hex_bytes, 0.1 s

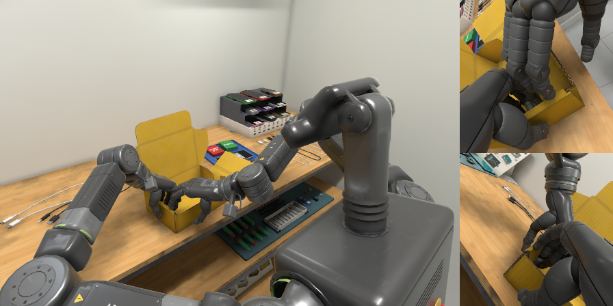R -106 496 582, -42 90 13, -85 -44 29, 59, tips 15 10 124, 21 86 125, 4 83 125, -13 83 122, -27 86 109. L -172 526 619, -2 100 -4, -68 -4 -73, 22, tips 14 -29 124, 21 -67 125, 4 -67 125, -12 -65 121, -28 -65 109. Base. Camera 1384, 1 47 88, 100 -3 0

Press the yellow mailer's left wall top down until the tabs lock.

800800800800800800664800800800800800800800800800800800800800800800800800800800800800ECC8008008007F2808801800800800800800800800800800800800800
